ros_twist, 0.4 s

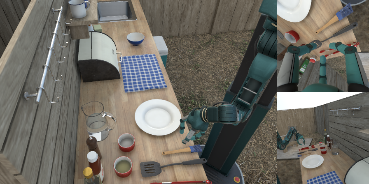R 371 -151 178, 25 -21 -95, 38 92 -11, 43, tips 0 -30 152, 26 15 152, -25 15 152. Camera 932 1 996, -57 -43 -70, -59 80 -1

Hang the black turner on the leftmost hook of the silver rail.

twist: {linear: {x: 0.049, y: 0.088, z: -0.202}, angular: {x: 0.51, y: 0.00, z: -0.20}}
gripper: {position: 0.043}
thumb: {thumb_x: 0.000, thumb_y: 0.000, thumb_z: 0.000}
index: {index_x: 0.000, index_y: 0.000, index_z: 0.000}
middle: {middle_x: 0.000, middle_y: 0.000, middle_z: 0.000}
